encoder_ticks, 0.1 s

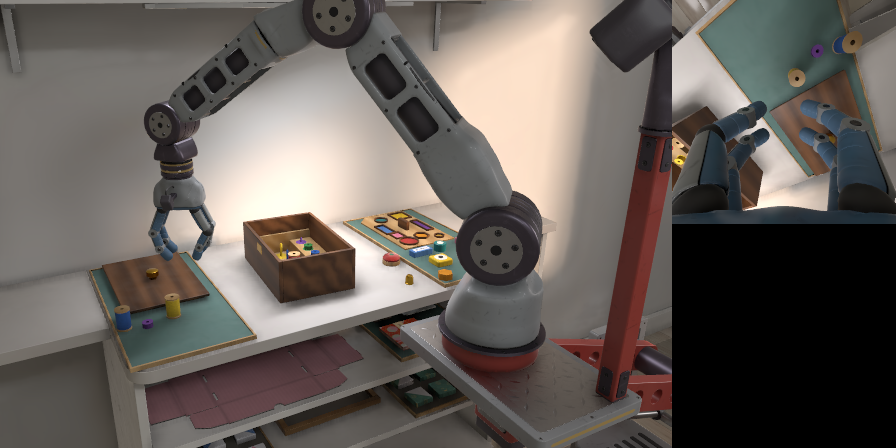R joints 47 33 94 0 53 -19, 701 -431 132, 0 0 -100, 88 -47 0, 37, tips 18 -26 147, 18 26 147, -18 26 147, -18 -26 147. Torso joints 359. Base. Camera 953 686 601, -43 -83 -35, -89 46 0
2583,2419,3115,2044,2656,1835,37,18,-26,147,18,26,147,-18,26,147,-18,-26,147,359,0,0,2048

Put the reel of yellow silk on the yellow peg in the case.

2560,2456,3103,2044,2632,1972,37,18,-26,147,18,26,147,-18,26,147,-18,-26,147,359,0,0,2048
